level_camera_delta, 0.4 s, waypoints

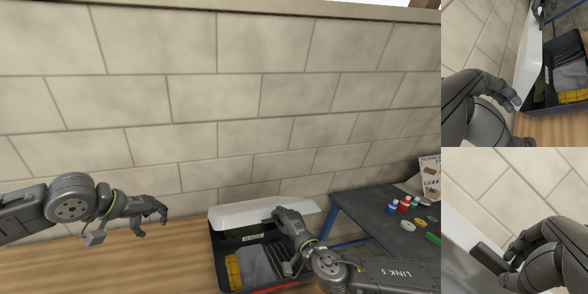R 190 468 377, -14 71 69, -16 -70 69, 13, tips 13 26 105, 20 52 105, 6 51 105, -8 34 55, -18 33 50. L -179 383 285, 6 100 4, -74 7 -67, 40, tips 13 -13 104, 20 -65 105, 6 -65 105, -8 -33 55, -18 -33 50. Base. Head -12 27. Camera 816, 0 46 89, 100 0 0

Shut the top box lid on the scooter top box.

R500503497500500500498t500501500i500499500m500500501r500500500l500500500 L499500500500501501499t500500500i500501500m500501500r500500499l500500500 B500499500 E500501
